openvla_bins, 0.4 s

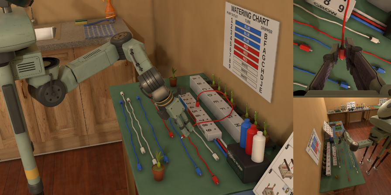R 140 113 1211, 51 69 51, 56 18 -81, 13. Base. Camera 720, -6 -90 -44

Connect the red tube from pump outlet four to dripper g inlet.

142 101 147 154 167 95 0 128 128 128
